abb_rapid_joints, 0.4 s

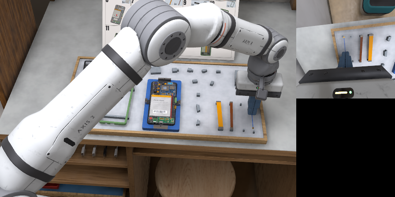R joints 43 53 72 0 55 -49, 544 -458 46, 0 0 -100, -10 100 0, 0. Torso joints 535. Base. Camera -281 -346 912, 68 14 -72, 19 -98 -1
MoveAbsJ [43.5,53.3,72.2,0.2,54.6,-49.1], vmax, fine, tool0;
g_MoveTo 0.0;
Set_torso [535.0];
Set_base [0.0,0.0,0.0];

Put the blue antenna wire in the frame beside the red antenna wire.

MoveAbsJ [38.3,44.7,86.2,0.2,49.2,-44.0], vmax, fine, tool0;
